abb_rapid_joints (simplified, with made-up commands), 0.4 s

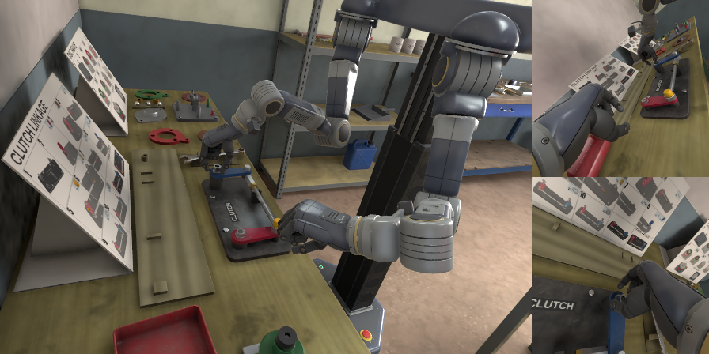R joints -56 31 37 87 -41 -81 34, 528 -46 75, 0 0 -100, 94 -35 0, 13, tips 16 27 124, 15 67 126, 6 43 74, -10 40 66, -21 39 59. L joints 60 30 -26 81 79 -96 -74, 477 310 128, 27 -38 -88, -50 73 -47, 13, tips 15 -27 124, 16 -66 125, 6 -43 74, -10 -40 66, -21 -39 60. Torso joints 659. Base. Camera 741 694 527, -38 -77 -51, -92 36 15
T_ROB_R: MoveAbsJ [-55.7,31.2,37.3,86.8,-40.8,-80.7,33.6], v10, fine, tool0;
T_ROB_R: g_MoveTo 12.7;
T_ROB_R: Set_thumb [16.1,27.3,124.0];
T_ROB_R: Set_index [14.7,67.1,126.0];
T_ROB_R: Set_middle [6.5,43.0,74.1];
T_ROB_R: Set_ring [-9.7,40.1,65.9];
T_ROB_R: Set_little [-21.2,38.9,59.3];
T_ROB_L: MoveAbsJ [60.1,29.6,-25.9,80.9,78.5,-96.0,-73.6], v10, fine, tool0;
T_ROB_L: g_MoveTo 12.9;
T_ROB_L: Set_thumb [14.7,-26.9,124.2];
T_ROB_L: Set_index [15.6,-66.2,125.1];
T_ROB_L: Set_middle [6.2,-43.4,74.1];
T_ROB_L: Set_ring [-9.8,-40.0,65.9];
T_ROB_L: Set_little [-20.9,-39.2,59.7];
Set_torso [658.8];
Set_base [0.0,0.0,0.0];

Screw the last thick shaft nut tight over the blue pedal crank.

T_ROB_R: MoveAbsJ [-58.2,27.2,37.6,92.1,-39.3,-82.9,34.2], v60, fine, tool0;
T_ROB_R: g_MoveTo 13.0;
T_ROB_R: Set_thumb [15.5,27.1,123.9];
T_ROB_R: Set_index [14.5,66.7,125.9];
T_ROB_R: Set_middle [6.4,43.1,74.3];
T_ROB_R: Set_ring [-9.8,40.2,65.3];
T_ROB_R: Set_little [-20.9,39.0,58.6];
T_ROB_L: MoveAbsJ [60.2,29.4,-25.9,81.2,78.5,-96.1,-73.5], v10, fine, tool0;
T_ROB_L: g_MoveTo 12.7;
T_ROB_L: Set_thumb [14.8,-26.8,124.2];
T_ROB_L: Set_index [15.4,-66.5,125.2];
T_ROB_L: Set_middle [5.7,-43.6,74.3];
T_ROB_L: Set_ring [-9.8,-40.0,65.5];
T_ROB_L: Set_little [-21.4,-39.3,58.9];
Set_base [0.2,0.1,0.0];
